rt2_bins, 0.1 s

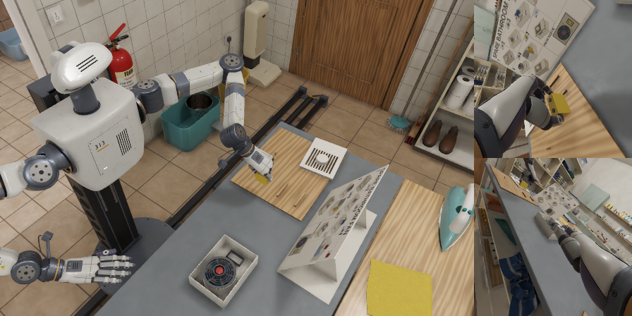R 328 -274 95, 27 27 -92, 66 65 39, 29, tips 55 104 74, 27 143 97, 5 153 102, -17 142 101, -40 123 85. L 505 337 106, 1 34 -94, -100 3 -1, 29, tips 15 -15 124, 14 -74 125, 6 -44 64, -10 -41 57, -22 -41 52. Base. Camera 922 -442 1156, -39 56 -74, 81 58 2

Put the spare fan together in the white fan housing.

0 128 128 128 128 128 128 177 128 128 128 128 128 128 128 128 128 128 128 128 128 128 128 133 110 129 128 128 128 217 128 128 128 128 128 128 128 128 128 128 128 128 128 128 128 128 128 128
